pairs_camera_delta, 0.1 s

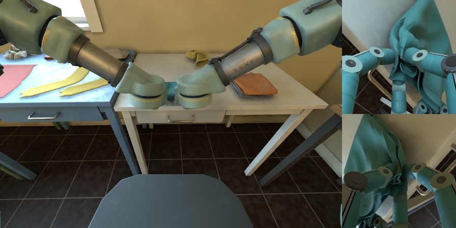R 56 -68 557, 0 -5 100, 0 100 5, 4, tips 0 -9 148, 9 6 148, -9 7 148. L -56 -67 557, 1 -5 100, 0 -100 -5, 12, tips 0 16 145, 11 -6 145, -12 -7 145. Base. Head 0 43. Camera 1181, 0 -73 -68

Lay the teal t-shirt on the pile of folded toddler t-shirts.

R: position x=+0 y=-9 z=-8 rotation rx=-0.9 ry=+0.0 rz=+0.0 grip=-4 thumb thumb_x=+0 thumb_y=+12 thumb_z=-6 index index_x=-14 index_y=-10 index_z=-9 middle middle_x=+14 middle_y=-11 middle_z=-9 | L: position x=-1 y=-10 z=-7 rotation rx=-0.8 ry=+0.0 rz=+0.0 grip=-12 thumb thumb_x=+0 thumb_y=-1 thumb_z=+0 index index_x=-2 index_y=+1 index_z=-1 middle middle_x=+2 middle_y=+1 middle_z=-1 | base forward=+0 left=+0 turn_left=+0.0 | head pan=+0.0 tilt=+0.1
